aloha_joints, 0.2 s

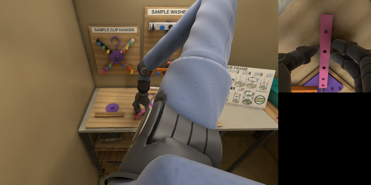R joints 20 119 -67 128 -37 -5 131, 299 -717 859, 5 -3 -100, 90 -43 6, 28, tips 0 -25 176, 15 25 177, -15 25 177. Torso joints 721. Base. Head -70 37. Camera 95 -105 1550, 27 -74 -62, -94 -34 0
[0.343, 2.074, -1.165, 2.238, -0.639, -0.089, 2.282, 0.19, 0.000, -0.025, 0.176, 0.015, 0.025, 0.177, -0.015, 0.025, 0.177, 0.721, 0.000, 0.000, 0.000, -1.220, 0.650]

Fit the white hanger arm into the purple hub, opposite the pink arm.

[0.343, 2.074, -1.165, 2.238, -0.639, -0.088, 2.282, 0.20, 0.000, -0.027, 0.177, 0.015, 0.026, 0.178, -0.015, 0.025, 0.178, 0.721, 0.000, 0.000, 0.000, -1.218, 0.650]
